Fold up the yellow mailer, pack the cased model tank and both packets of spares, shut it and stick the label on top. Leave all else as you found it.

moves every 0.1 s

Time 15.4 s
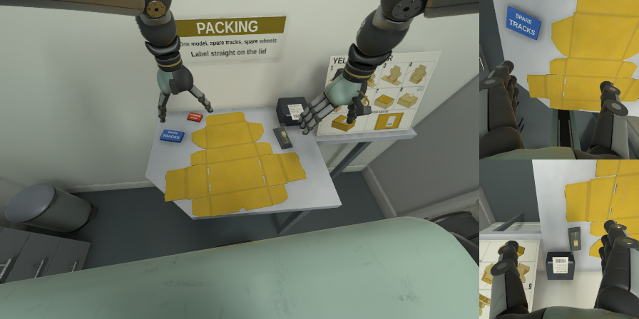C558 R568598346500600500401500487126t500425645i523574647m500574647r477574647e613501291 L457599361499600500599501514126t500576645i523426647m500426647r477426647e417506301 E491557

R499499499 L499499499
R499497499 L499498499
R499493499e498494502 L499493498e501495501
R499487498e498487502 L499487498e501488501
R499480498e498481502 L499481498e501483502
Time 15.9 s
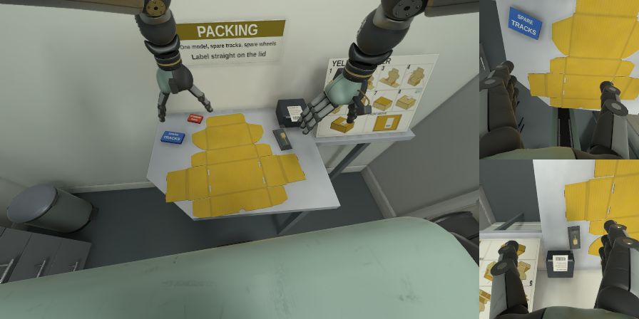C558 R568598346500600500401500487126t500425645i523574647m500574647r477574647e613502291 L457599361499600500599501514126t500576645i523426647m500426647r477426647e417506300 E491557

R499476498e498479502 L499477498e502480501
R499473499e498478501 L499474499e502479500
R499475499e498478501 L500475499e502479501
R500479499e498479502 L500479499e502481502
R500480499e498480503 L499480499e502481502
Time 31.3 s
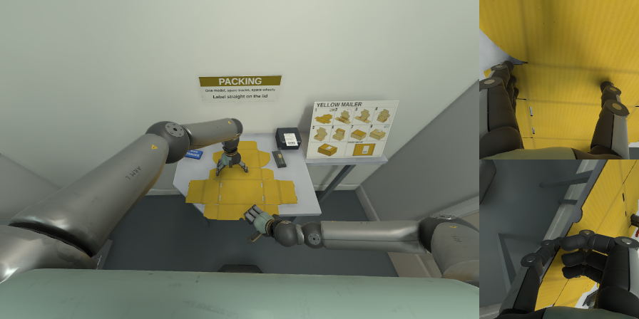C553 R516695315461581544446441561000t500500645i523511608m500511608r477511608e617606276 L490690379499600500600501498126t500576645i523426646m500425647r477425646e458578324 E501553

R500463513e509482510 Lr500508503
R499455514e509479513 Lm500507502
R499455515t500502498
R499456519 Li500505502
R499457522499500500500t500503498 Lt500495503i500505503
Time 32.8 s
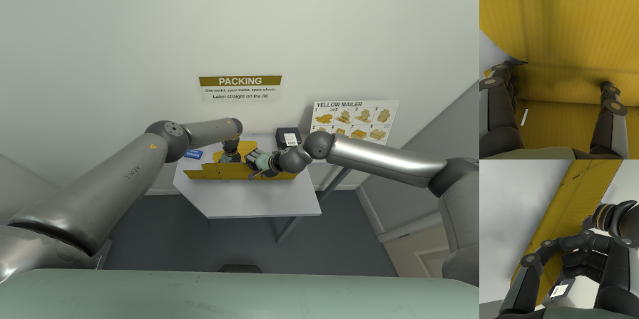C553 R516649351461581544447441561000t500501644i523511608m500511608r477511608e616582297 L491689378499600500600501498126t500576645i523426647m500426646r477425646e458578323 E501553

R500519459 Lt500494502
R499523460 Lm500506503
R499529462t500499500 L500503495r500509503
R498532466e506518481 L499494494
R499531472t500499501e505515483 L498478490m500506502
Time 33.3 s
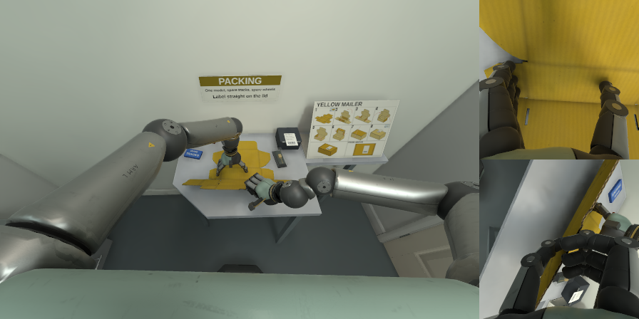C553 R516663330461581544447442561000t500502644i523511608m500511608r477511608e620591287 L490688377499600500600501498126t500573646i523429648m500429648r477430648e456576324 E501553

R499528477t500499501 L497461484500499499500t500498501i500499500m500502501
R499525482t500499501 L496464469t500503499i500497499m500496498r500496498
R499525485 L496481453t500504499i500496499m500495498r500493498
R500525487 L496501451t500504499r500493498
R500524488 L497516461r500496498
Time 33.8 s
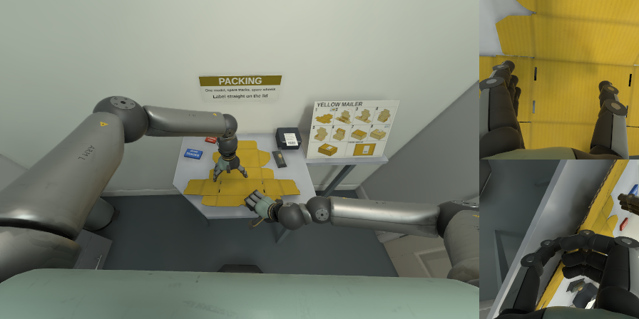C553 R516677321461581544447442561000t500500645i523511608m500511608r477511608e621599279 L489677360500600501600500499126t500575646i523426647m500427647r477427648e436565327 E501553

R503523491 L499524473
R505522493e499506494 L499525487m500499499
R506520494e500504496 L500522494
R505517494e500504496 L500518497
R503510496 L498515498
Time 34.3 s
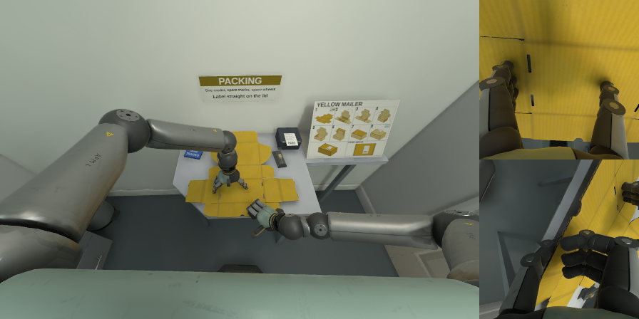C553 R518689317461581543447442561000t500499646i523511608m500511608r477511608e621602276 L489688352499600500600501499126t500576645i523426647m500426646r477425646e436573326 E501553

R501502498 L498514499r500501501
Rt500503498 L498512499t500499500
Rt500504497 L497510499500500499500t500499499
Rt500505497 Li500502500m500501501r500502501
Rt500506496
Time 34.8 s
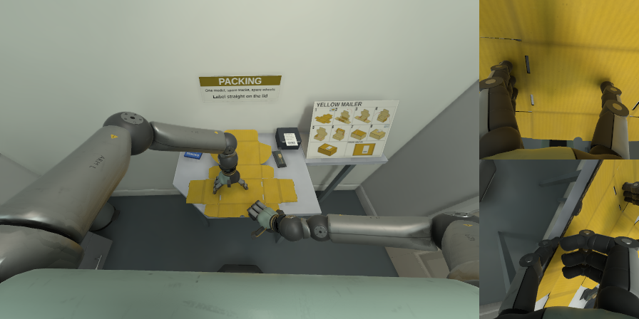C553 R519690317461581544447442561000t500497647i523511608m500511608r477511608e620603276 L489690353499600500600501499126t500576644i523424646m500425646r477424646e437574327 E501553

R499498501 Lr500503501
R501493505t500507496 L497510498t500498501i500503501
R503486510500499500500 Lm500502501
R505481516500498500500t500507496 L497511498t500498502r500504502
R506480519 Lt500497502i500504502
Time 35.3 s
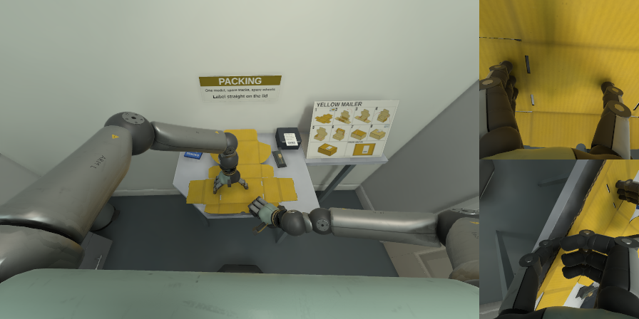C553 R520686321460581543446441560000t500498645i523511608m500511608r477511608e622599277 L489689354499600500600501500126t500577644i523425646m500425646r477425646e438574327 E501553

R507481523t500507496 Lt500497502
R506484525
R504489528 Lm500502502
R502495529t500506497e495493514 Lt500496502i500504502r500504502
R502499525 Lm500503501
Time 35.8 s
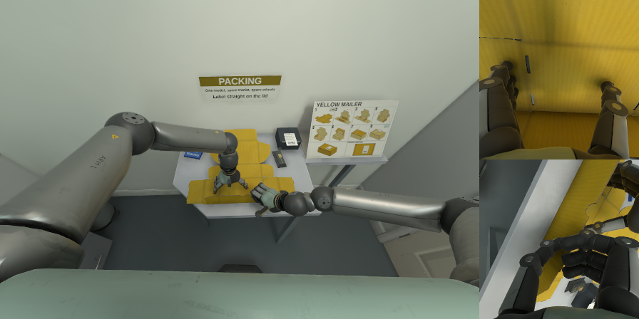C553 R522679333460581543446441560000t500501644i523511608m500511608r477511608e622595282 L489689354499600500600501501126t500577644i523425646m500425647r477425646e437574327 E501553

R503501516t500505498
R508501499501496500500 Lt500496502i500505502
R515499483501490500500 Lr500505501
R523502475501480501500t500501500
R528507476502470501500t500499501 Lt500495502
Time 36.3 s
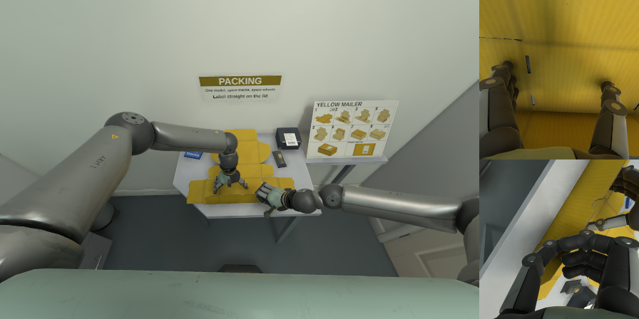C553 R528679331453580537437440550000t500505642i523511608m500511608r477511608e628590278 L489689354499600500600501501126t500577644i523426647m500426647r477426646e437574326 E501553

R530513484502465501500t500498502
R530517491500464501500t500497502e504486504
R528519496500466500500t500497502e496490514 Lt500494502r500505502
R525517499500471500500t500497501
R516511499499481500500 Lt500494503
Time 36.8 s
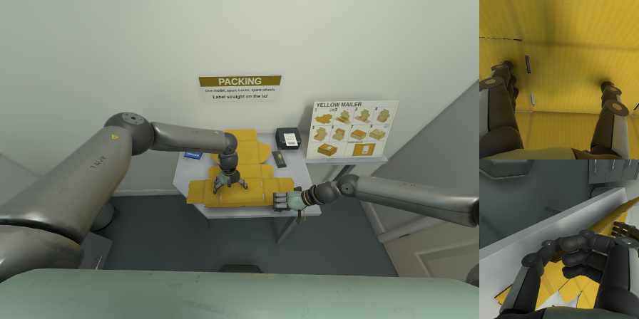C553 R543688325438579504422438504000t500502645i523511608m500511608r477511608e629584279 L489690354499600500600501500126t500577644i523425646m500425646r477425646e437574326 E501553

Li500506502r500505503
Lm500504502
R499500500500500499500t500499500 Lt500493503
R499500500 Lr500506502
R496500498500501500500 L494512498499505498500
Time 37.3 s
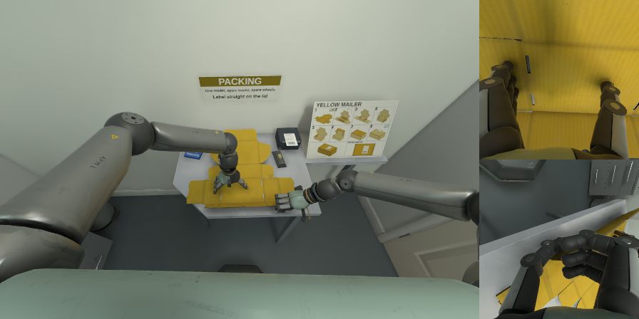C553 R545689325438579499421438499000t500500645i523511608m500511608r477511608e628584281 L489690354499600500600501500126t500576645i523426647m500426647r477426647e437574326 E501553

R493500495500503500500 L490511499500508498500
R489500493500505500500 L489512500500507499500
R486499492500506500500
R489499494 L494511498499503498500t500492503m500503501
R495500498500502499500
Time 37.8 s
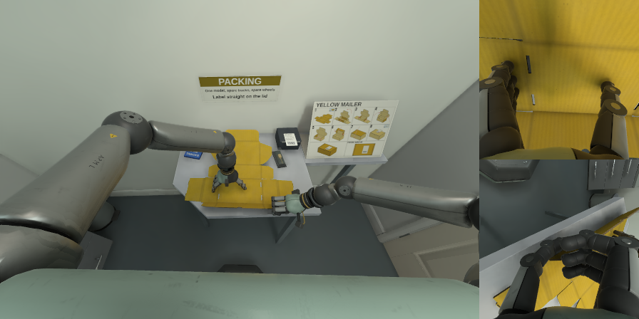C553 R540689322438579504422438505000t500500645i523511608m500511608r477511608e629585279 L487690355499600500600501493126t500577645i523426647m500426647r477426647e436573327 E501553

R499500501
R501500501500499500500
Lt500491503m500503501
Lr500505502
hold
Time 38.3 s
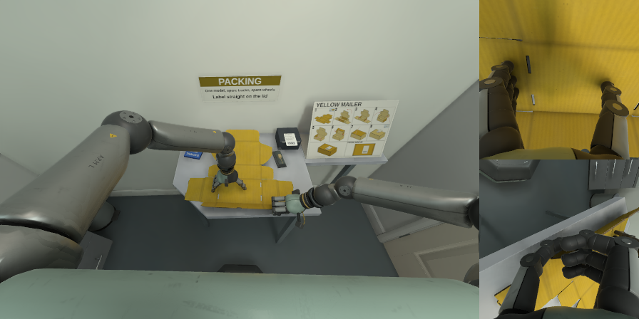C553 R540689322439579504421439505000t500500645i523511608m500511608r477511608e629585279 L487690355499600500600501493126t500577644i523426647m500426647r477426647e436573327 E501553

hold
R501501509500499500500 L495512498
R503501519 Lt500490504
R501497527
R497492529
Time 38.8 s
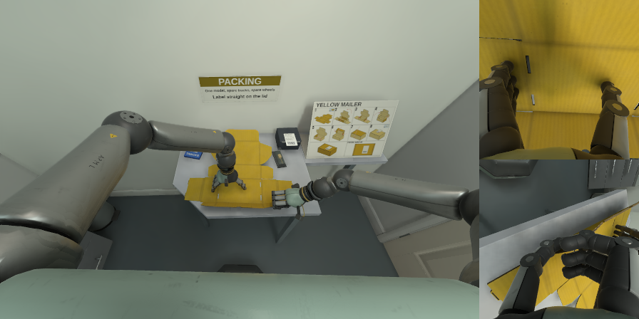C553 R541688330438579503422438504000t500500645i523511608m500511608r477511608e627586283 L486690355499600500600501493126t500576644i523426646m500426646r477426647e436573327 E501553

R489487528
R482485525500500499500 Lt500490504
R473486518i500500501e486497520
R467491510500500497500t500503499m500499501
R464495501500500495500m500499501 Lt500490504
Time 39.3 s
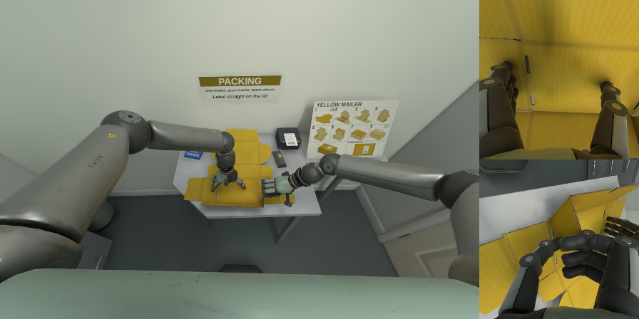C553 R530682339441580502420441504000t500499645i523511608m500511608r477511608e620584292 L486690355499600500600501493126t500576645i523425646m500425646r477425646e436573326 E501553

R464499494500500494500 Lr500507503
R468505487500500491500t500503499
R474510483500501488500 L497512496m500505502
R483511484499501489500 Li500507502
R491509488499500492500
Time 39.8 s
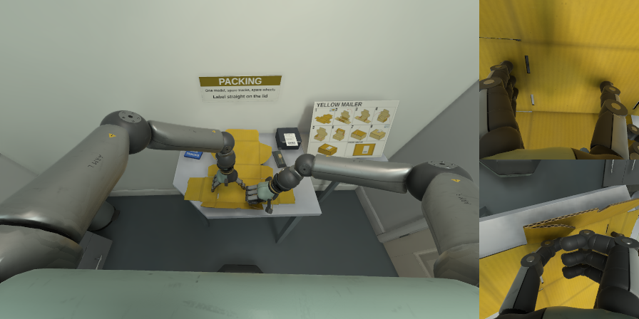C553 R517686332455589502411455505000t500501644i523511608m500511609r477511608e610588300 L487690355499600500600501493126t500576645i523425646m500425646r477425646e436573326 E501553

R500501499500499497500 Li500507503r500508503
R508493510500500503500 Li500507503
R520488519500500508500t500499501
R531487522501500512500 Li500508503r500509503
R542491521501500513500 Lm500506503
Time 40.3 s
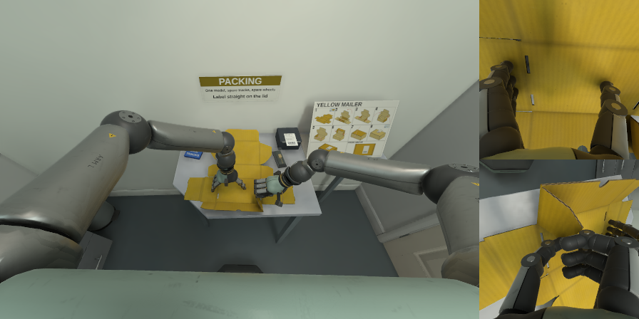C553 R527681340445584503417445504000t500501645i523511608m500511609r477511608e616585296 L487690355499600500600501493126t500576645i523425646m500425646r477425646e436573326 E501553

R548496517501500511500t500499500e523490482
R549497518501500506500
R544496522503500501500 Lr500509503
R532498532511500497500 Li500508503
R520501540519501493500
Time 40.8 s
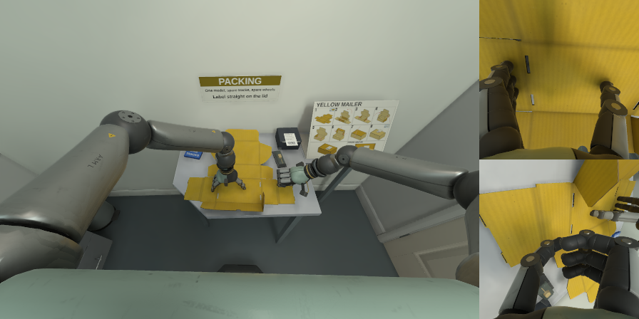C553 R549680353441580512419441497000t500500645i523511608m500511609r477511608e624580289 L486689355499600500600501493126t500576645i523426646m500425647r477425646e436573327 E501553

R509503540521502492500 Lm500507502r500509503
R505504536520502493500
R501502521512501495500 Li500508503r500510503
R500500506505501498500
R499500500
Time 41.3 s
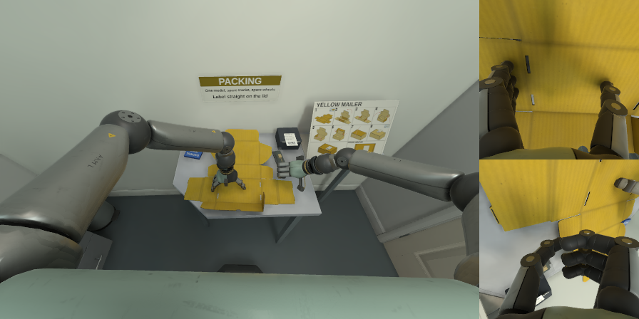C553 R552681365449580532414450486000t500500645i523511608m500511609r477511608e624582289 L486689355499600500600501493126t500576645i523426647m500426646r477426646e436573326 E501553

hold
hold
hold
R496505512499508495500
R492511524498516491500
R488517530497521488500e468509529 Lr500510504
